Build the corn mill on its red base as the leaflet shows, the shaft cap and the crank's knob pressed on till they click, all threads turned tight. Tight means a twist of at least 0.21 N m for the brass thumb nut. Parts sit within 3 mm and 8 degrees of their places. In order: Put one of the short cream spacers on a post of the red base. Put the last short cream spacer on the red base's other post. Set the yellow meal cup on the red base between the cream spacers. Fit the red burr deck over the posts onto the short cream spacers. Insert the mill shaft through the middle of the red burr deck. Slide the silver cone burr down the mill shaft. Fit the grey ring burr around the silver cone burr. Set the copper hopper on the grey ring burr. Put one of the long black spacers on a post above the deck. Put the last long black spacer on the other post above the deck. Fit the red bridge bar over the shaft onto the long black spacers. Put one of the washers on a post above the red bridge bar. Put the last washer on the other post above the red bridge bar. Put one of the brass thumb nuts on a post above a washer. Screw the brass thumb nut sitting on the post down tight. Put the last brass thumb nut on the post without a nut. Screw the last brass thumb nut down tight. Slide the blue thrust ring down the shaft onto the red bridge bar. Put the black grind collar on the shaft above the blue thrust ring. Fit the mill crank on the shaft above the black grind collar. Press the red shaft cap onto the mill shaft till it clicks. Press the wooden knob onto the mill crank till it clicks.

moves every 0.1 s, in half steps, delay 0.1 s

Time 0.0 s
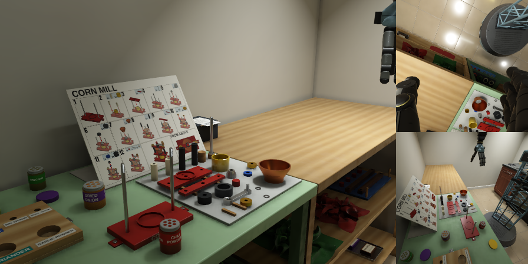C517 R632530490500600500462500408152t500408676i530590678m500590678r470590678e569379436

hold
Ri500503499r500503499
Ri500513494r500513494
Ri500520490r500520490
Ri500527483r500527483
Ri500521485r500521485
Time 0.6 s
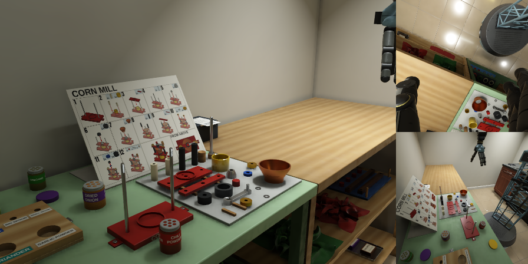C517 R632530490500600500462500408152t500408676i530606671m500590678r470606671e569379436

Ri500513489r500513489
Ri500507494r500507494
hold
hold
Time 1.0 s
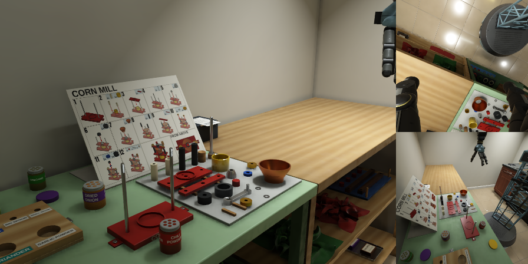C517 R632530490500600500462500408152t500407676i530625657m500590678r470625657e569379436

R489496500500496500500t500504500m500497500
R475490501500490500500t500507500m500493500
R448496502500480500500t500510500m500490500
R425512505500470500500t500510499m500490499
R407528507500464500500t500509499m500490499
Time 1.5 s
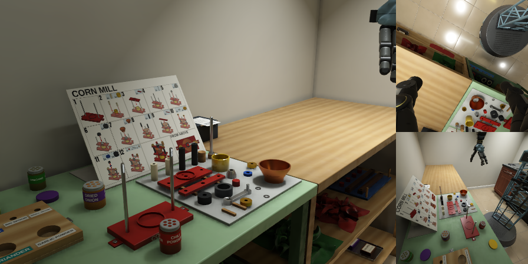C517 R627529490500600500468500405145t500415676i530625657m500582679r470625657e567377434

R398536508500460500500t500508500m500490500
R394538507500458500500t500507500m500490500
R393538506500458500500t500506500m500490500
R394538507501458502500t500507500m500489500
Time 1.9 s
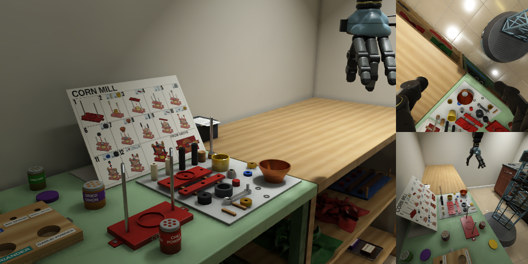C517 R607535492501600500495500400121t500425676i530625657m500569678r470625657e560379431

R396538507501458502500t500507500m500489500
R396536507501458502500t500508499m500489500
R393536506500460500500t500509500m500489500
R393538506500460500500t500509500m500489500
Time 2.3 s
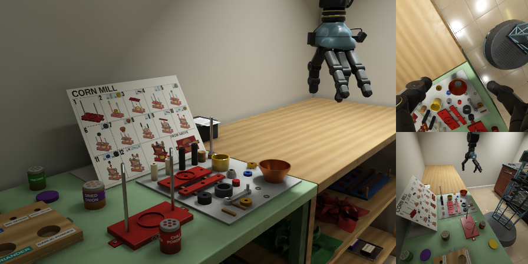C517 R586543493500600500524500403100t500433676i530625657m500556678r470625657e553383430

R394538507501458502500t500509500m500488500
R396538507501458502500t500509500m500488500
R396538507501458502500t500509500m500488500
R394538507500458500500t500509500m500489500
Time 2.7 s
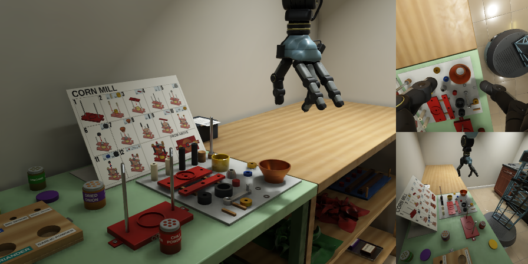C517 R565551495500600500551499414076t500443676i530625657m500542678r470625657e544389429

R394538507500460500500t500510500m500489500
R394538507501460502500t500511500m500495500
R394538507501458502500t500511500m500495500
R396538507501458502500t500512500
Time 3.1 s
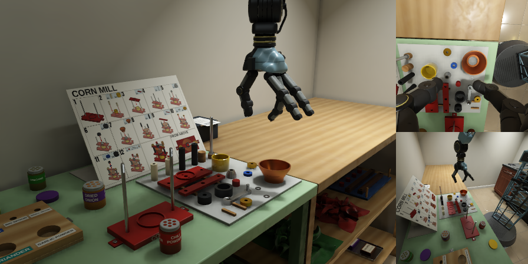C517 R544559496501600499573499432053t500454676i530625657m500530678r470625657e536397427

R394538507501458502500t500512500
R396538507501460502500t500504500
R396538507501460502500t500510497i500497503m500484495r500497503
R394538507501458502500t500502500i500500501m500499500r500500501
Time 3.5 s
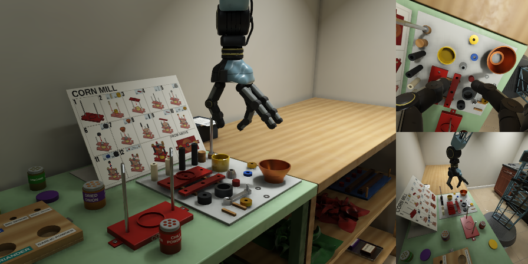C517 R523566498501600499590499456039t500465676i530625657m500527678r470625657e528407427

R394538507501458502500t500505500m500503501
R397538509501458502500t500509498i500499501m500492497r500499501
R397538509501460502500t500502500i500500499m500503501r500500499
R398538508501460502500i500501499r500501499
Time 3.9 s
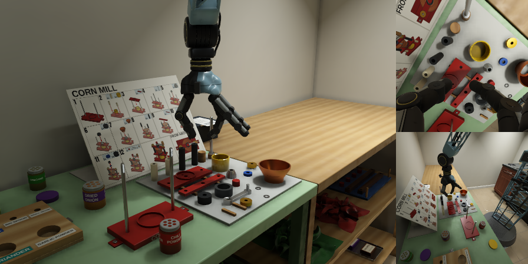C517 R501574500501600499599499484027t500471675i530624658m500522677r470624658e521418426

R404540506501462502500i500502498r500502498
R423538505501470502500i500504496r500504496
R450538504501482502500
R475528503501492502500m500501500
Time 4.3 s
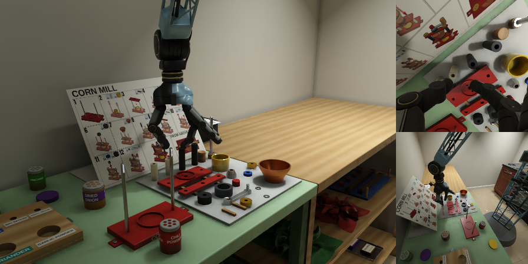C517 R483582501501600499600499510031t500472675i530622659m500525678r470622659e516432426

Ri500504496r500504496
R500502500
hold
hold
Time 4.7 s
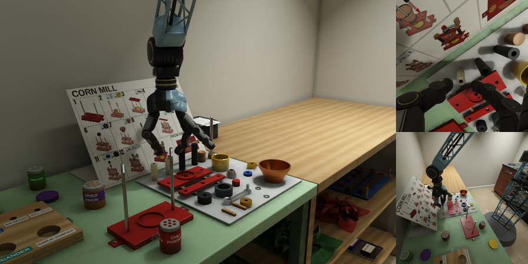C517 R479586502501600499599499514032t500471675i530622660m500526678r470622660e516437427

R499516498503500501500
R499530496
R500538494
R499532498
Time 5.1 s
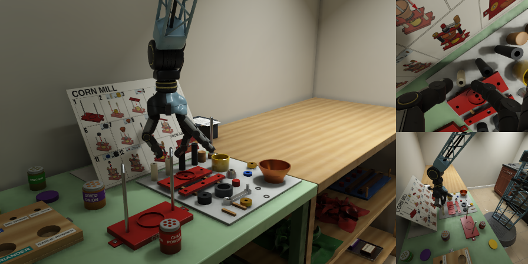C517 R479589501500600500599500514032t500471675i530622660m500526678r470622660e515438427

R500518500
hold
R500500500
hold
hold
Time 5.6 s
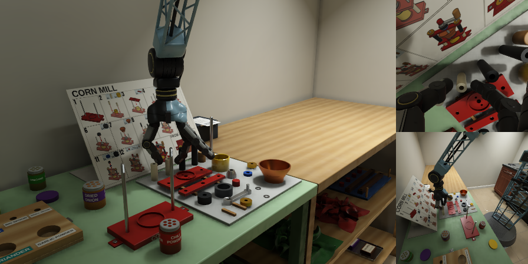C517 R479593501500600500599500514032t500471675i530622660m500526678r470622660e515442428

Rt500503500i500503497m500496500r500503497
Rt500504500m500495500
Rm500495500
Rt500504500m500495500
Rt500504501m500495500
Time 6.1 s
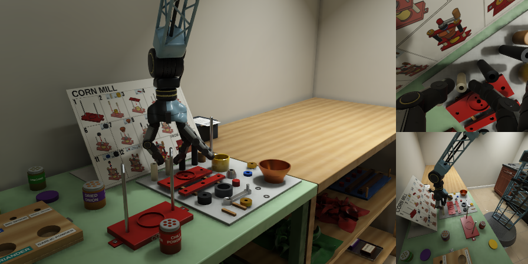C517 R479593501500600500599500514024t500475675i530621660m500521678r470621660e515442428

Rt500504501m500495500
Rt500504500m500495500
Rt500502499m500496499
Rt500506497i500501499m500489495r500501499
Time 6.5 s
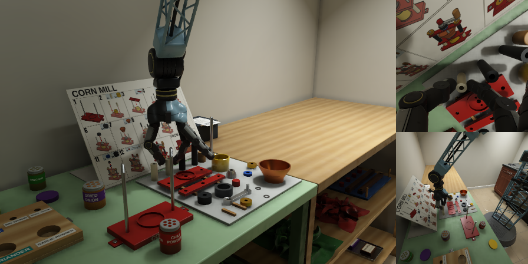C517 R479593501500600500599500514017t500478676i530621660m500518679r470621660e515442428

Rt500511495i500497502m500483492r500497502
R500488500t500513495i500494505m500481492r500494505
R500468500i500493505m500481492r500493505
R498444494500498500500i500495503r500495503
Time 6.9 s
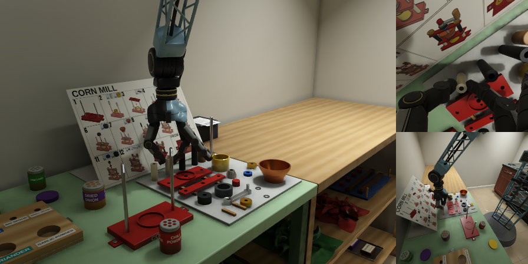C517 R479592501500600500599500514014t500479675i530614666m500516677r470614666e515441428

R497424482500496500500t500513496i500496503m500480492r500496503
R493420458500490500500t500513495i500493504m500480491r500493504
R488428428499482498500
R483442404499478498500i500496502m500479491r500496502
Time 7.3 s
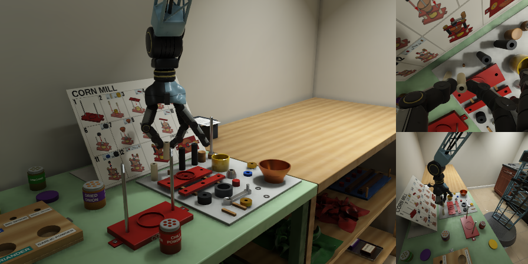C517 R478578496499600500598501518013t500480675i530606671m500516678r470606671e515428423

R479450393499476498500i500495502r500495502
R480452390499474498500i500495503r500495503
R480452390499474498500i500494503r500494503
R481452392499474498500
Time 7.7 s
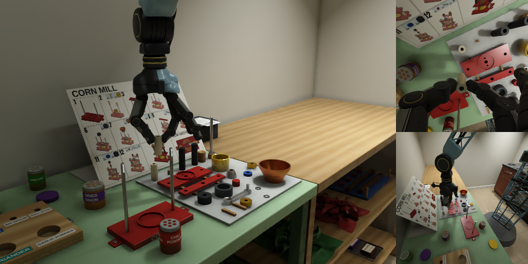C517 R474567475500600501594500535013t500480675i530600674m500516678r470600674e513413411

R481454392497474499500
R481454392497474499500i500497501r500497501
R481454392498474501500
R480454390500474500500
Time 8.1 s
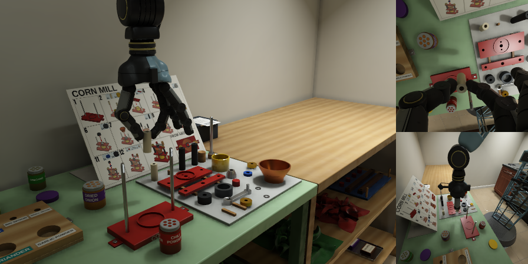C517 R470558453500600500586500551013t500480675i530596676m500516678r470596676e514399397

R481454392499474498500
R480454394499476498500
R482458400499476498500
R486472416499480498500e512468457
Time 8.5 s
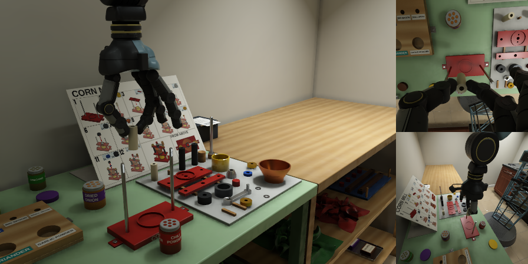C517 R466549431500600501576500565013t500480675i530595676m500516678r470595676e516389383

R490494438497486499500e504486475
R493506464498492501500e498498490
R497508486e499502496
hold
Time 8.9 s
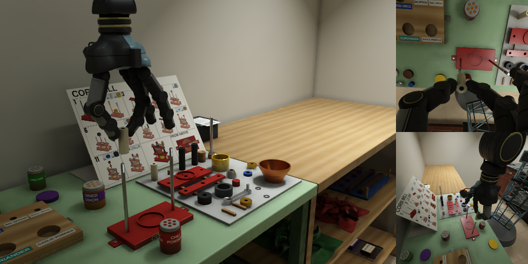C517 R464547420500600500569500572013t500480675i530595676m500516678r470595676e517385376

hold
hold
R496512501499500498500
R494524500500500496500
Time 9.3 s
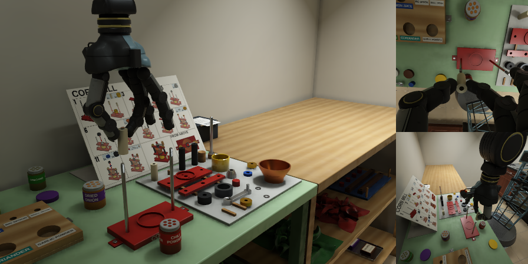C517 R464547420500600500569500572013t500480675i530595676m500516678r470595676e517385376

R494528500
R496522500
R501516502
R501512502
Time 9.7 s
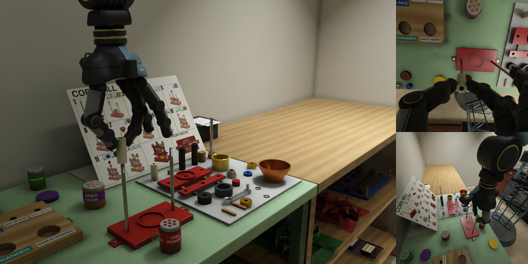C517 R463552420502600500569498572013t500480675i530595676m500516678r470595676e514389376

hold
hold
hold
hold
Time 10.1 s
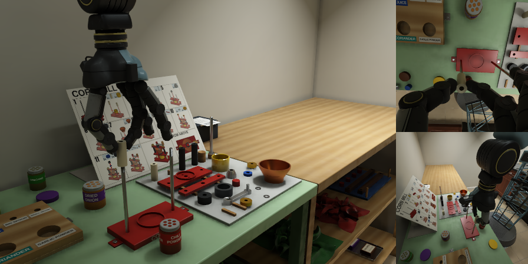C517 R463554420502600500569498572013t500480675i530595676m500516678r470595676e513390377

hold
R500524500
R500550500
R502576499
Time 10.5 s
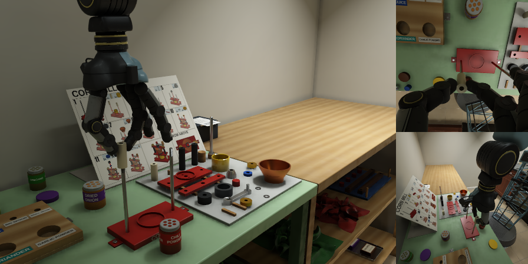C517 R463556420502600501569498572013t500480675i530595676m500516678r470595676e513391377

R500582500
R502588499
R502586499
R502588499
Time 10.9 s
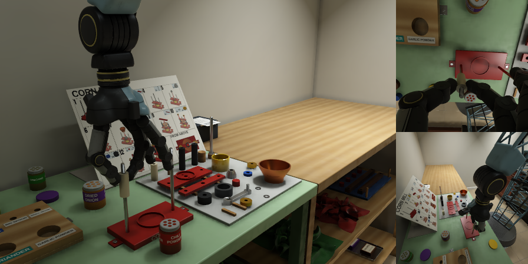C517 R463573420502600500569498572013t500480675i530595676m500516677r470595676e506402381

R502586499500500500500
R502574499
R502556499
R502532499
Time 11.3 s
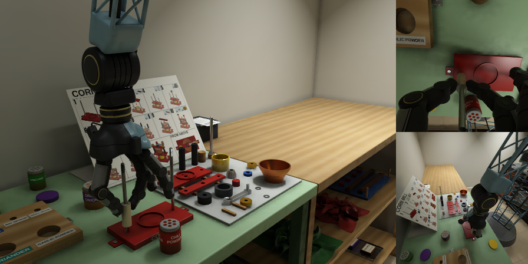C517 R463589420503600500569498572013t500480675i530595676m500516677r470595676e501416384

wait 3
Rt500507498m500489496
Rt500501500m500499500
Rt500499500m500501500
hold
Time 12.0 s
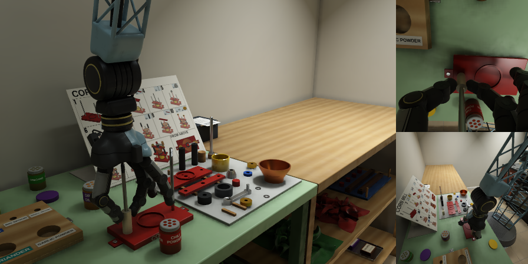C517 R463592420502600500569498572015t500479676i530595676m500517678r470595676e500419385

Rt500499499m500500499
Rm500501500
Rt500495500i500502499m500505500r500502499
Rt500492500i500515492m500509500r500515492
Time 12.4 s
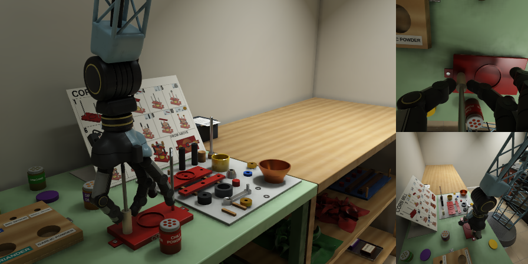C517 R463592420502600500569498572018t500477675i530595676m500519678r470595676e500419385

Rt500494500i500517491m500507500r500517491
Rt500497500i500516490r500516490
Ri500515489r500515489
Ri500512490r500512490
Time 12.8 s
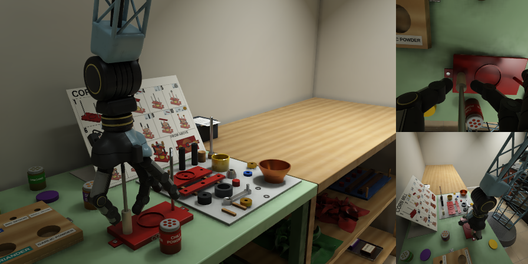C517 R463592420502600500569498572032t500471675i530613666m500526678r470613666e500419385

Ri500509493r500509493
Ri500505496
R500486500r500502498
R500464500
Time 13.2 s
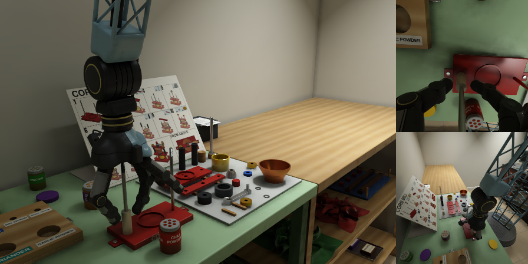C517 R463592420502600500569498572032t500471675i530624657m500526678r470624657e500419385

R500432500
R500408500
R500392500
R499388503e538416477
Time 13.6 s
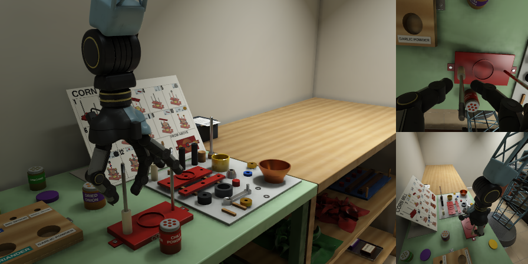C517 R463577420502600501569498572032t500471675i530624657m500526678r470624657e503409383

R500402511500502500500
R501426525499506498500
R506462549499510498500
R505498577500516500500
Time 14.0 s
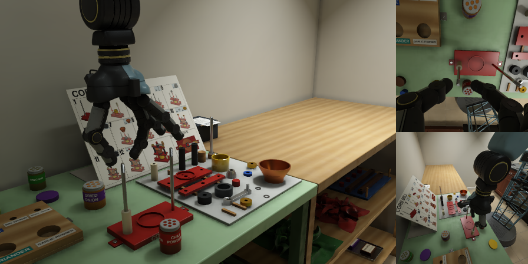C517 R464559423502600501571498570032t500471675i530624657m500526678r470624657e510395379

R508524597500522500500
R508536608500526500500
R509538610499526503500
R509540610501526502500
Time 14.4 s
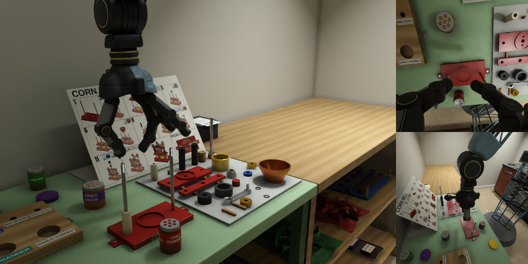C517 R465564442502600500581498559032t500471675i530624657m500526678r470624657e510400389

R510538612501526502500
R509538610501526502500
R510538612501526502500
R510538612501526502500
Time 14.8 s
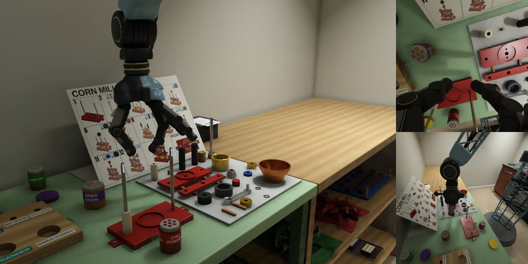C517 R467572464501600499590499543032t500471675i530624657m500526678r470624657e509412402

R508540608501524502500
R508540602501524502500
R507540583503520501500
R506538557503514503500
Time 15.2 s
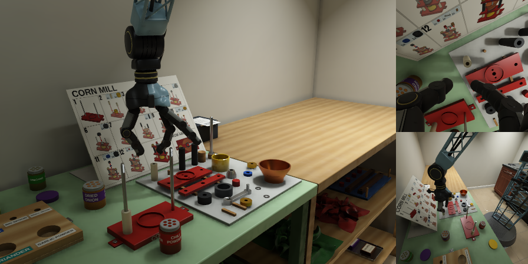C517 R469580486501600499596499527032t500471675i530624657m500526678r470624657e510427415

R502530529
hold
R500504500500500500500
hold
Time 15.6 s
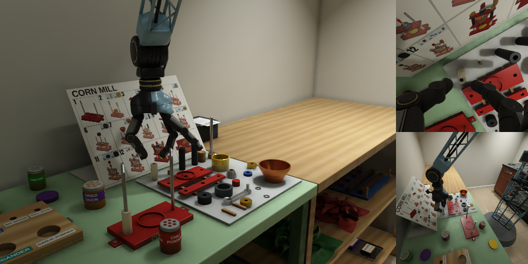C517 R469585491500600500597500523032t500471675i530624657m500526678r470624657e511434420

hold
R500518500
R500536500
R501546497
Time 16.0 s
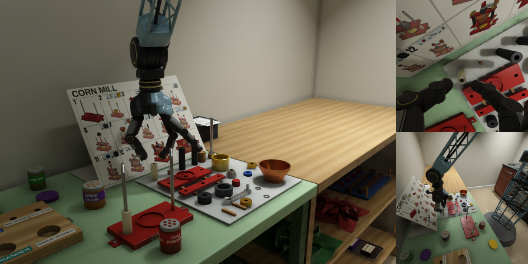C517 R469587491500600500597500523032t500471675i530624657m500526678r470624657e511435420

R499538498
R502522499
hold
R500500500
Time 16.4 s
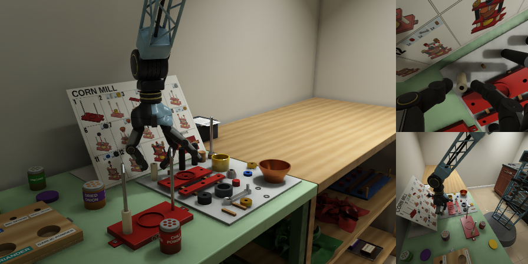C517 R469593491500600500597500523032t500471675i530624657m500526678r470624657e510441421

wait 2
Rt500502500m500497500
Rt500504500m500495500
hold
Rt500504500m500495500
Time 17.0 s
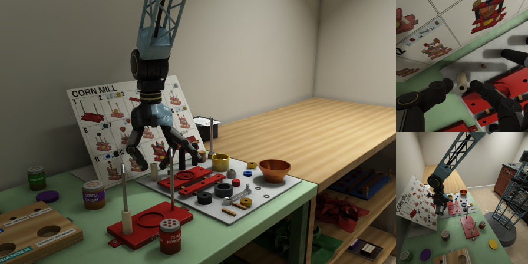C517 R469593491500600500597500523028t500472675i530624657m500524678r470624657e510441421

Rt500504500m500495500
Rm500495500
Rt500503501m500495500
Rt500503501m500495500
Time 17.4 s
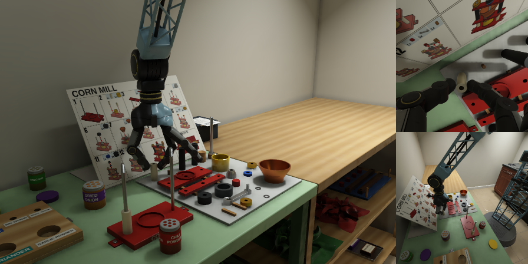C517 R469593491500600500597500523018t500477675i530624657m500518678r470624657e511441421

Rt500501500m500496499
Rt500506497i500495504m500489495r500497503
Rt500511495i500493506m500481491r500494505
Rt500513495i500492506m500480491r500492506
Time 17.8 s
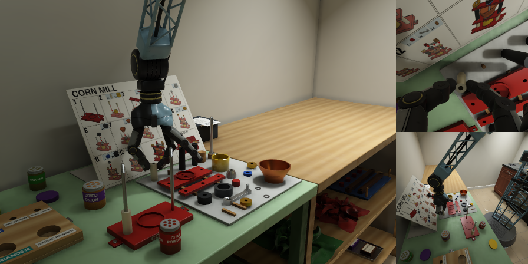C517 R469593491500600500597500523014t500478676i530622659m500516678r470623658e511441421

R500490500t500514495i500492506m500480491r500492506
R500472500i500492506r500492506
R502446493t500513495i500492505r500492505
R506426483i500492505r500492505
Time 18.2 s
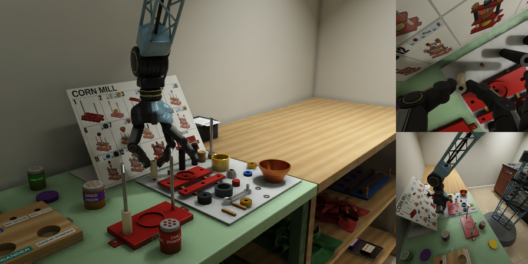C517 R469590491500600500597500523013t500479675i530612667m500515677r470613666e511440421

R512418464i500492505r500492505
R521422441500498500500i500492505r500493504
R527428424i500492505r500493504
R530430414499496498500i500493503r500493504
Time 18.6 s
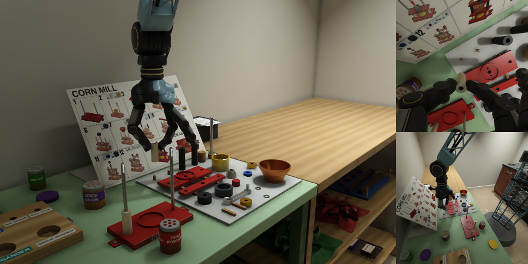C517 R472574482499600500597501523013t500479675i530602673m500515677r470604671e512423415

R532430413
R529432412499496498500i500497501r500494503
R532434413
R530434414499496498500
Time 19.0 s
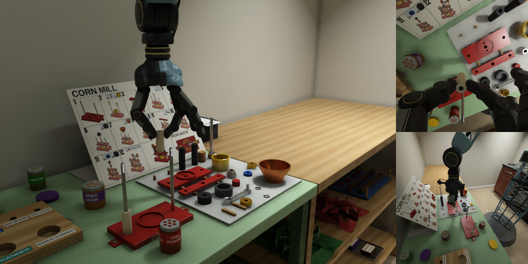C517 R478561465499600501597501526013t500479675i530596676m500515677r470596675e515403404

R529436417
R526440422
R524458433497498499500
R518482451
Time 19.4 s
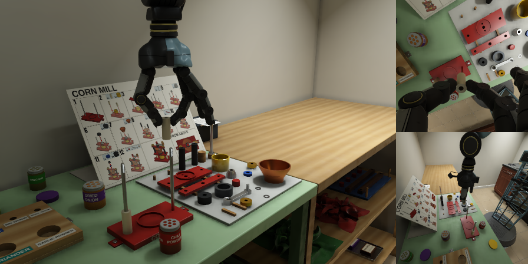C517 R484548449499600501596500527013t500479675i530596676m500515677r470595676e520387391

R511500472
R504504488
hold
hold
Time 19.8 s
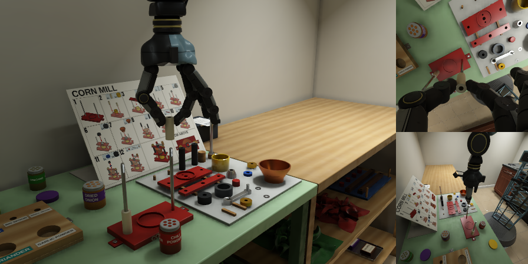C517 R486548443500600500596500528013t500479675i530596676m500515677r470595676e522383388

hold
R501512502499500498500
R501524502497500497500
R501528502e492520520
